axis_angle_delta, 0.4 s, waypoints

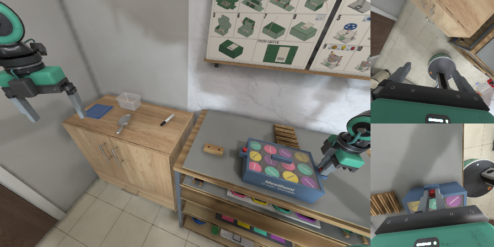R 370 -547 104, 0 0 -100, -88 48 0, 16. L 501 283 334, 0 0 -100, 0 -100 0, 110. Base. Camera 138 -13 567, 76 -10 -64, -14 -99 0

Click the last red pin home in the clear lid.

right position: 0.0 0.0 0.0; rotation: -0.79 0.45 0.43 0.1; gripper: 3.5
left position: 0.0 0.0 0.0
base: 0.0 0.0 0.0
